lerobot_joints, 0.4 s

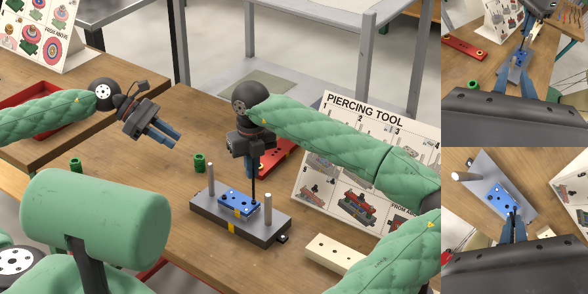R joints 97 22 -83 105 -82 97 32, 679 79 154, 0 0 -100, 78 -62 0, 5. L joints 83 78 -74 119 -46 53 -49, 659 299 190, 18 -85 -50, -98 -20 0, 26. Torso joints 543. Camera -406 -551 1149, 67 45 -59, 52 -85 -4
{"right_j1.pos": 97.1, "right_j2.pos": 22.2, "right_j3.pos": -83.2, "right_j4.pos": 105.2, "right_j5.pos": -81.6, "right_j6.pos": 97.3, "right_j7.pos": 32.2, "right_grip.pos": 5, "left_j1.pos": 82.6, "left_j2.pos": 78.3, "left_j3.pos": -73.6, "left_j4.pos": 119.0, "left_j5.pos": -45.8, "left_j6.pos": 52.8, "left_j7.pos": -49.0, "left_grip.pos": 23, "t1.pos": 542.6}

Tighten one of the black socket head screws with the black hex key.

{"right_j1.pos": 96.7, "right_j2.pos": 22.3, "right_j3.pos": -83.4, "right_j4.pos": 105.5, "right_j5.pos": -81.9, "right_j6.pos": 97.0, "right_j7.pos": 32.4, "right_grip.pos": 0, "left_j1.pos": 82.6, "left_j2.pos": 78.3, "left_j3.pos": -73.6, "left_j4.pos": 119.0, "left_j5.pos": -45.8, "left_j6.pos": 52.8, "left_j7.pos": -49.0, "left_grip.pos": 23, "t1.pos": 542.6}
